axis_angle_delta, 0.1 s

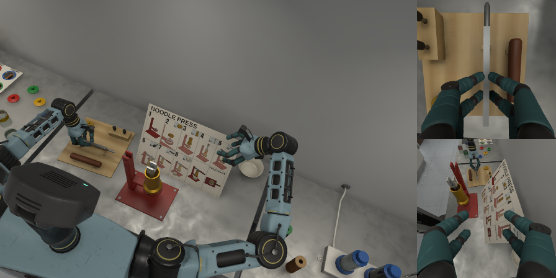R 504 -332 380, 18 68 -71, 97 -26 0, 58, tips 19 -37 131, 19 37 131, -19 38 131, -19 -37 131. L 559 269 69, -2 -24 -97, -100 8 0, 3, tips 19 9 130, 19 -10 130, -19 -10 130, -19 9 130. Base. Camera -96 -274 1281, 57 1 -82, 21 -97 13

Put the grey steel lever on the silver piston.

right position: 0.0 0.0 0.0; gripper: 5.8; thumb: 0.0 -0.1 0.0; index: 0.0 0.0 0.0; middle: 0.0 0.0 0.0; ring: 0.0 0.0 0.0
left position: 0.0 -0.4 0.8; rotation: -0.95 0.29 -0.04 0.3; gripper: 0.0; thumb: 0.0 -2.6 -1.6; index: 0.0 3.9 -3.0; middle: 0.0 3.7 -2.8; ring: 0.0 -3.8 -2.9
base: 0.0 0.0 0.0
